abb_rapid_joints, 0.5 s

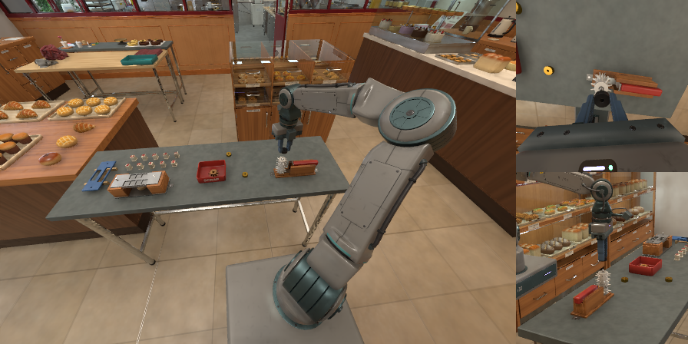R joints 57 40 73 99 -40 72 -165, 546 -63 157, 0 0 -100, 19 -98 0, 28. Torso joints 466. Base. Camera 2 138 636, 66 -11 -74, -16 -99 0
MoveAbsJ [56.6,39.7,72.5,99.0,-39.6,72.1,-165.1], vmax, fine, tool0;
g_MoveTo 28.0;
Set_torso [465.7];
Set_base [0.0,0.0,0.0];

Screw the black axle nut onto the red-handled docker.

MoveAbsJ [55.4,41.2,70.4,101.2,-41.6,68.8,-163.4], vmax, fine, tool0;
g_MoveTo 0.0;
Set_base [-0.1,0.0,0.0];
